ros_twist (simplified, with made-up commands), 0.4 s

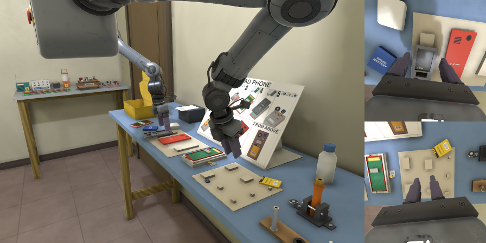R 401 -209 1051, 39 4 -92, 10 -100 0, 26. L 422 336 982, 17 -2 -98, -9 -100 0, 76. Base. Camera -99 -756 1382, 47 83 -30, 86 -50 -2

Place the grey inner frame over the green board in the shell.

right_twist: {linear: {x: 0.000, y: 0.000, z: 0.000}, angular: {x: 0.00, y: 0.00, z: 0.00}}
right_gripper: {position: 0.026}
left_twist: {linear: {x: 0.001, y: 0.003, z: -0.039}, angular: {x: 0.00, y: 0.00, z: 0.00}}
left_gripper: {position: 0.076}
cmd_vel: {linear: {x: 0.000, y: 0.000}, angular: {z: 0.000}}
